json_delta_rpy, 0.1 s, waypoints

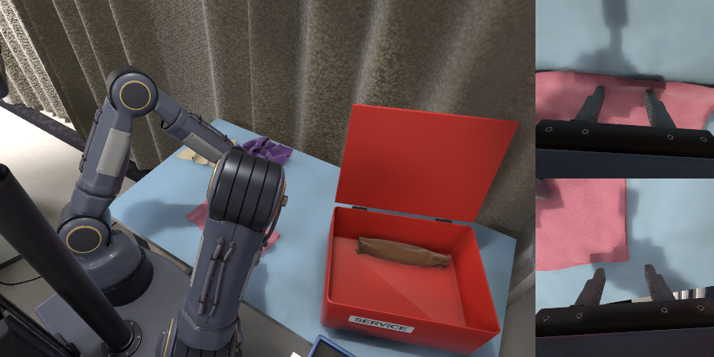R 319 -67 57, 0 0 -100, 2 -100 0, 55. L 428 66 17, 0 0 -100, 2 -100 0, 56. Base. Camera -23 -434 868, 53 45 -72, 65 -76 0

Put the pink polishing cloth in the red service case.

{"right": {"position": {"x": 0.5, "y": -0.2, "z": -0.5}, "rotation": {"roll": -0.1, "pitch": -0.7, "yaw": -0.3}}, "left": {"position": {"x": 0.2, "y": 0.2, "z": -3.1}, "rotation": {"roll": 0.3, "pitch": -0.7, "yaw": -0.6}}}
